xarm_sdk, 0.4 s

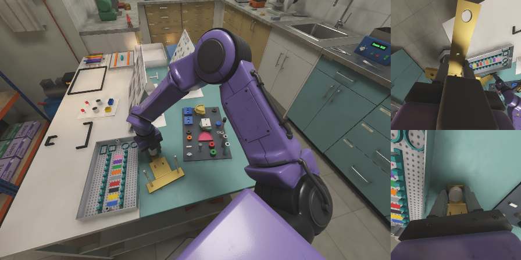R 512 -148 27, 0 0 -100, -1 -100 0, 41. L 521 319 316, 0 0 -100, 51 -86 0, 34. Base. Head -40 49. Camera 110 -50 600, 51 -42 -75, -64 -77 0
right.set_servo_cartesian([512.3, -148.1, 26.8, -179.8, 0.2, -0.3])
right.set_gripper_position(371)
left.set_servo_cartesian([521.0, 318.9, 315.7, -180.0, 0.1, 30.7])
left.set_gripper_position(304)
base.move(0.0, 0.0, 0.0)
head.move(-40.0, 48.7)

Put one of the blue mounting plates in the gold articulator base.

right.set_servo_cartesian([512.4, -148.4, 47.3, -179.8, 0.2, -0.8])
right.set_gripper_position(364)
left.set_servo_cartesian([520.8, 318.5, 316.7, -180.0, 0.1, 30.7])
left.set_gripper_position(231)
head.move(-39.9, 48.7)
